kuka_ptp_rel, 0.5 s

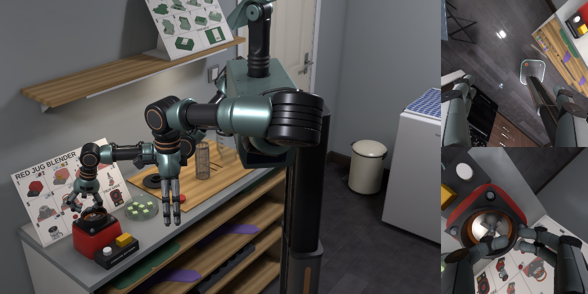R joints 38 -7 55 -5 -78 -2, 666 -165 158, 25 2 -97, 96 10 25, 14, tips 0 -17 130, 12 14 131, -12 14 131. L joints 13 121 139 -59 77 -48, 314 327 505, 0 0 -100, 0 -100 0, 126, tips 0 75 145, 12 -74 147, -12 -74 147. Torso joints 942. Base. Camera 267 1301 1158, -7 -88 -46, -100 8 -2

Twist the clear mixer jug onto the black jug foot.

R: PTP_REL {A1 -0.05, A2 -0.23, A3 3.65, A4 -0.16, A5 -3.58, A6 -0.23}
R: GRIP(11.8)
L: PTP_REL {A1 0.05, A2 -0.10, A3 0.02, A4 -0.05, A5 0.09, A6 0.05}
